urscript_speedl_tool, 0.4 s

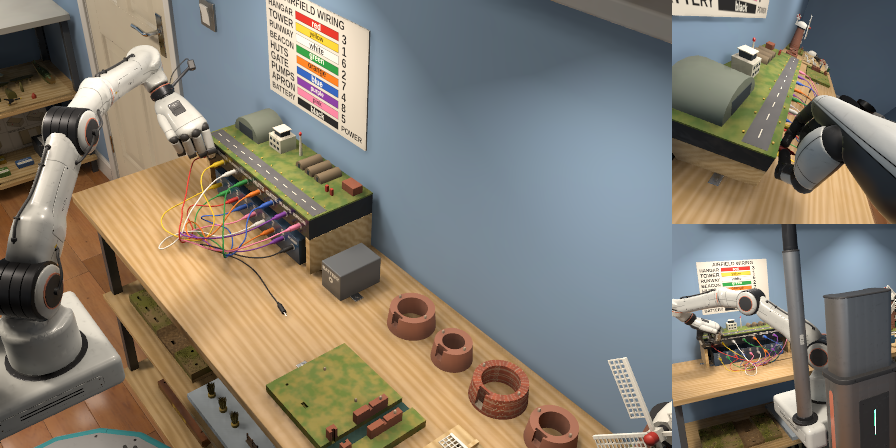R -346 1062 1777, 25 97 8, 54 -7 -84, 0, tips 22 53 155, 26 77 157, 9 64 89, -14 61 80, -31 59 73. Base. Camera 1181, 0 59 81, 100 0 0

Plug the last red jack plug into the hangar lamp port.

speedl(in_tool([-0.008, 0.002, 0.000, 0.00, 0.00, 0.00]), a=5)
rq_move(254)
set_thumb([-0.008, -0.032, 0.012])
set_index([-0.005, 0.034, 0.014])
set_middle([0.000, 0.000, 0.000])
set_ring([0.000, 0.000, 0.000])
set_little([0.000, 0.000, 0.000])
set_base([0.000, 0.000, 0.000])
